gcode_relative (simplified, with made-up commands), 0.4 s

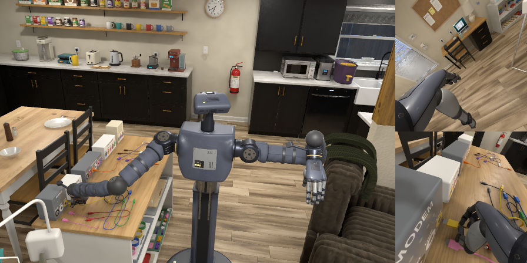R 152 -748 31, 6 -37 -93, -99 12 -11, 0, tips 17 36 107, 19 53 109, 7 44 68, -10 41 60, -21 40 54. L 410 452 472, 0 0 -100, -100 0 0, 96, tips 15 12 123, 21 -106 124, 4 -106 125, -13 -107 122, -28 -104 102. Base. Camera 1484 120 1198, -90 -11 -42, -13 99 4

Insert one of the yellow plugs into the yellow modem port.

T1 G91 G1 X-2.6 Y-5.9 Z-0.1 A-0.2 B-0.4 C0.0 S0.0
